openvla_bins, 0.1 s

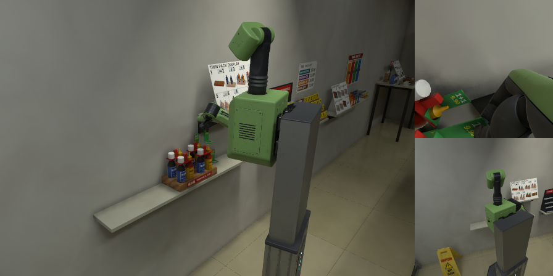R -7 -46 1702, 25 64 72, -64 -45 62, 0, tips 15 40 123, 17 53 125, 7 45 63, -11 43 55. Base. Camera 844, 2 -93 -36

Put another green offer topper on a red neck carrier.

128 129 129 128 128 127 0 128 128 128 128 128 128 128 128 128 128 128 128 128 128 128
